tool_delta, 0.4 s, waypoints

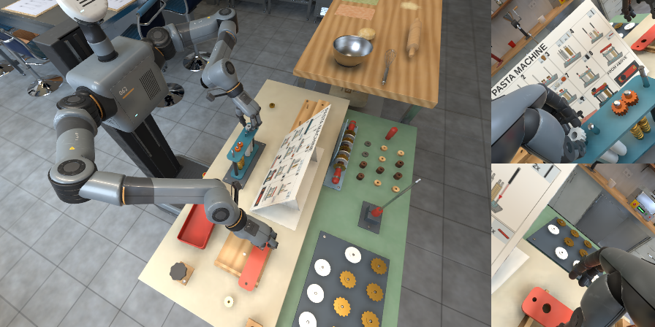R 5 727 181, -1 100 0, 90 1 -43, 70, tips 17 4 123, 27 90 125, 6 90 125, -13 40 67. L -23 657 593, 0 100 0, -84 0 55, 17, tips 17 -31 124, 25 -65 125, 6 -64 124, -13 -42 57. Base. Camera 857, -4 85 53, 100 5 0

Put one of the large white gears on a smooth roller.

R500500500500500500501t500501500i500500500m500500500r500500500 L500501521500500500501t500501500i500499500m500499500r500501500 B500500500
